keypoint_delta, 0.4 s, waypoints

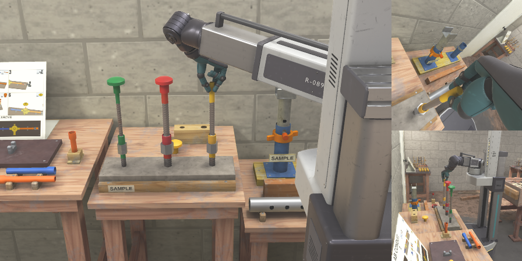R 42 482 1322, 1 100 0, 88 -1 47, 4, tips 15 36 121, 24 59 122, 5 51 121, -8 28 64, -17 31 56. Base. Camera 1566, -1 43 90, 100 2 0

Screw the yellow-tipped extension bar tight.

R500500500503500502495501498t501523489i497486496m500492495r500500498l501500501 B500500500
